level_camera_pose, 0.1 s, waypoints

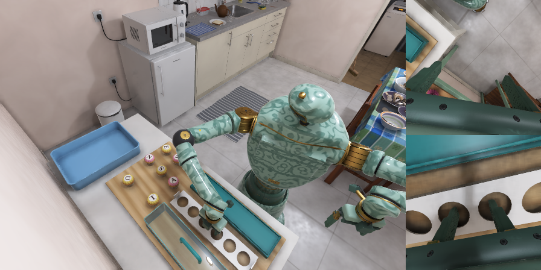R 81 938 335, 0 100 -1, 74 -1 -67, 55. L 550 747 275, 0 100 0, 98 0 -22, 110. Base. Camera 1770, 4 72 69, 100 -5 0
R520734334500600499574499433055 L638687319500600500598500478110 B500500500

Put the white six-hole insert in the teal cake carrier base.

R520734334500600499574499432015 L637687319500600499597500478110
